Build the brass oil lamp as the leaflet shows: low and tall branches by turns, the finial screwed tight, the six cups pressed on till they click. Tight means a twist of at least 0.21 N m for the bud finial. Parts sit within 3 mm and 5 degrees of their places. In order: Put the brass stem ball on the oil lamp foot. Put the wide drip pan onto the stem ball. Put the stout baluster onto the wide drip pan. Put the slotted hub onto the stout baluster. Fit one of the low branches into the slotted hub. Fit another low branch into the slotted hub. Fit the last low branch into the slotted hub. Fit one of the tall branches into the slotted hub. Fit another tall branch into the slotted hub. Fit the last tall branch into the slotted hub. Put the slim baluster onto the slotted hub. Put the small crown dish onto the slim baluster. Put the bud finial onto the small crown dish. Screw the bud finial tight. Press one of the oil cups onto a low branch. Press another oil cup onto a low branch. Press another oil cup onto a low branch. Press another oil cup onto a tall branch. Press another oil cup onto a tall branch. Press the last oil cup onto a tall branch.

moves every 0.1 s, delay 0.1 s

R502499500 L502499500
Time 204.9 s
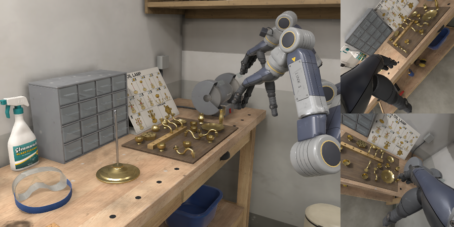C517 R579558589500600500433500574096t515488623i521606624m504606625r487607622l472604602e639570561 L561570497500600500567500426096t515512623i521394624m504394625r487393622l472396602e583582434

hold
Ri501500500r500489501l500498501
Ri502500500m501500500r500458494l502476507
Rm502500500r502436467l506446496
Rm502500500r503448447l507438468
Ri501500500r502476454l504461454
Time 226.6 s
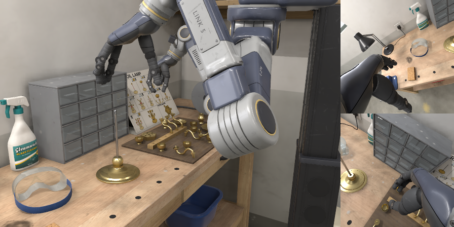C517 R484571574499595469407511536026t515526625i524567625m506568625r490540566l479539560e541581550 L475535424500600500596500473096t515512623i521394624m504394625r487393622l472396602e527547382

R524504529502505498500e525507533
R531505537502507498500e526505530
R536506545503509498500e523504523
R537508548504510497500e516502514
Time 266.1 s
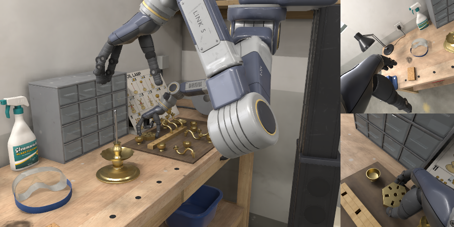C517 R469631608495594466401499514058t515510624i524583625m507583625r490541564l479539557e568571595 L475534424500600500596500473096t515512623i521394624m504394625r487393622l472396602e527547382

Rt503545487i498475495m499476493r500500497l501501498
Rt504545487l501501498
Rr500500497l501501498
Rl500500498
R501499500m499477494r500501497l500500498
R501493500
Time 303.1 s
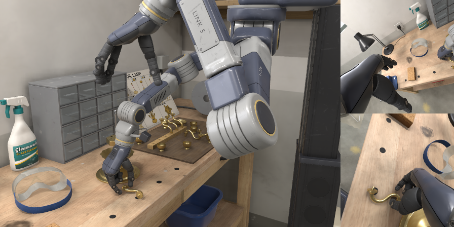C517 R459632487526595519424532443013t515528624i514570626m506543574r490540566l479539559e506548555 L475535424500600500596500473096t515512623i521394624m504394625r487393622l472396602e527547382

R502484500i501496499
R502483501i501495499
R501485501i501495499
R501489501
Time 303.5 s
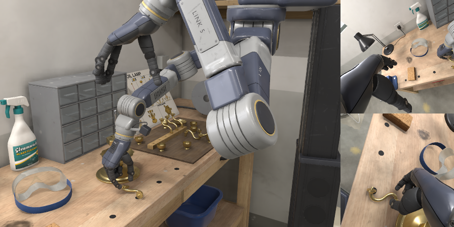C517 R459626487526595519424532443012t515528624i515567626m506543574r490540566l479539559e505545557 L475535424500600500596500473096t515512623i521394624m504394625r487393622l472396602e527547382

R501494500
hold
hold
hold
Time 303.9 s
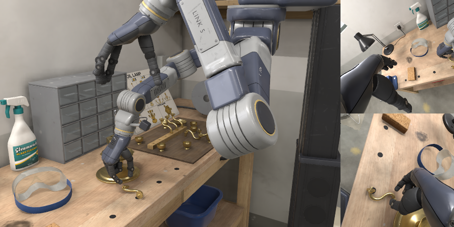C517 R459624487526595519424532443011t515528624i515566626m506543574r490540566l479539559e505545557 L475535424500600500596500473096t515512623i521394624m504394625r487393622l472396602e527547382

R502495501500496502500t500501500i500496499e498495502
R503490501499491505500t500506499i501492498m500500498r500500498l500500499
R503488501498485509500t500501500i500499500m500501500r500500501l500499500
R504490501496481512500i500502500r500500501
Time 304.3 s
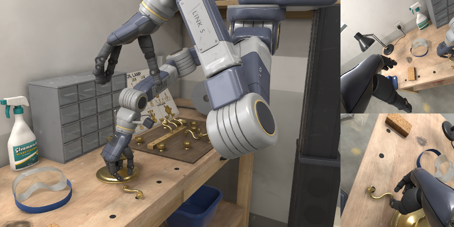C517 R459621487516597520430526433005t515531624i516560624m506543573r490540565l478539559e505543561 L475535424500600500596500473096t515512623i521394624m504394625r487393622l472396602e527547382

R506496501495479513500i499504501r500500501l500500501
R507503501494478512500m500500501e509506520
R506507501494479511500e509507517
R504508502495483509500e509508513
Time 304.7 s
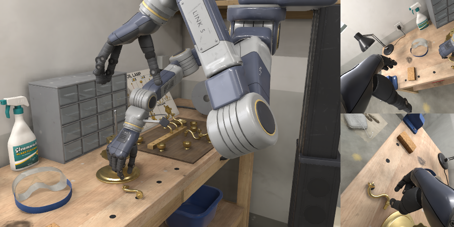C517 R460621487492599513452508412010t515529624i515564625m507544574r490540566l478539560e509546571 L475535424500600500596500473096t515512623i521394624m504394625r487393622l472396602e527547382

R503506501496489506500e507506509
R502503501497493503500
R502502501498495502500
R502502501499497502500
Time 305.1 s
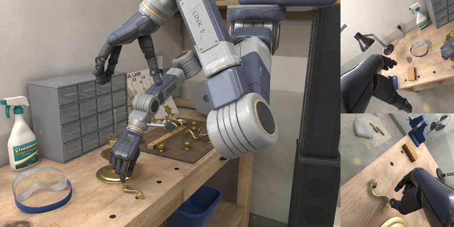C517 R460623487484599507464501407010t515529624i515565625m507544574r490540566l478539560e511548574 L475535424500600500596500473096t515512623i521394624m504394625r487393622l472396602e527547382

R502501501499499501500
hold
hold
hold
R501506500
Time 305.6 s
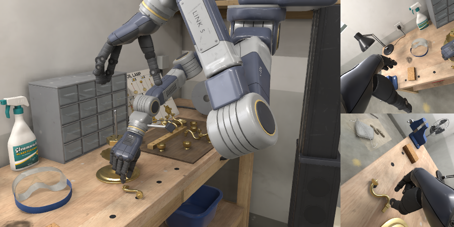C517 R460624487483598506465500406010t515529624i515565625m507544574r490540566l478539560e511548574 L475535424500600500596500473096t515512623i521394624m504394625r487393622l472396602e527547382

R501513500500499499500
R501517500
R501517500
R502515500
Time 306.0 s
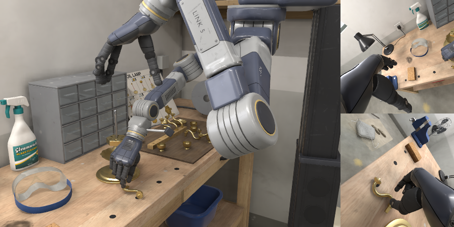C517 R460630487485599506466501406010t515529624i515565625m507544574r490540566l478539560e512551571 L475535424500600500596500473096t515512623i521394624m504394625r487393622l472396602e527547382

R501511501
hold
R502501501
hold
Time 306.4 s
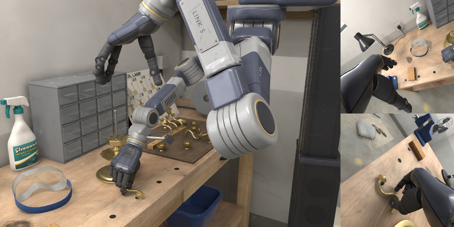C517 R460634487484599506466501406010t515529624i515565625m507544574r490540566l478539560e513553570 L475535424500600500596500473096t515512623i521394624m504394625r487393622l472396602e527547382

hold
R501499500t500504500i501496500
Ri501495500
R501499500t500504500i501495500
Rt500504500i500495500
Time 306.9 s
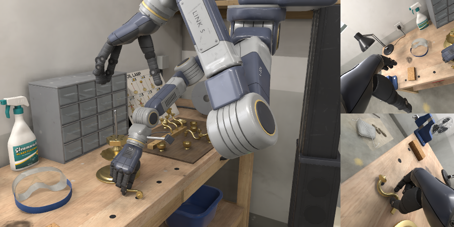C517 R460634487484599506466501406005t515532624i516561626m507544574r490540566l478539560e513553570 L475535424500600500596500473096t515512623i521394624m504394625r487393622l472396602e527547382

Ri500495500
Rt500504500i500495500
Rt500504500i501494500
Rt500504499i501495498
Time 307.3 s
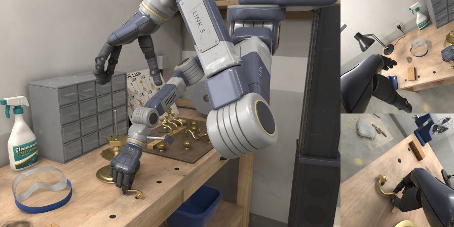C517 R460634487484599506466501406000t515535624i516557626m507544574r490540566l478539560e513553570 L475535424500600500596500473096t515512623i521394624m504394625r487393622l472396602e527547382

Rt501511496i502488495m500500497r500500497l501500498
Rt502518493i504481491
Rt502519492m500500497r500500497l501501497
Rt502519492i501481491m500500497r500500497l501500497
